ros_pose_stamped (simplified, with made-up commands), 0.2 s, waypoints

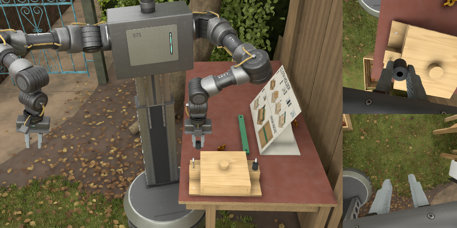R 419 -516 1133, 0 -27 -96, 2 -96 27, 31. L 393 132 980, 0 0 -100, 24 97 0, 23. Base. Camera 1477 -125 1968, -80 11 -59, 17 98 -5
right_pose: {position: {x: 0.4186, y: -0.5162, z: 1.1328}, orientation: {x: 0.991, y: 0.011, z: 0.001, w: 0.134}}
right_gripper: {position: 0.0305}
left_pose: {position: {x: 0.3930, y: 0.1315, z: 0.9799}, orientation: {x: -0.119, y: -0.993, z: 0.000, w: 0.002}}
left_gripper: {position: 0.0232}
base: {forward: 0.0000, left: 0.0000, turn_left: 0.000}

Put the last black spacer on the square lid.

right_pose: {position: {x: 0.4178, y: -0.5160, z: 1.1323}, orientation: {x: 0.991, y: 0.013, z: 0.001, w: 0.134}}
left_pose: {position: {x: 0.4173, y: 0.1053, z: 0.9771}, orientation: {x: -0.120, y: -0.993, z: -0.001, w: 0.001}}
left_gripper: {position: 0.0005}
base: {forward: 0.0001, left: 0.0000, turn_left: 0.000}
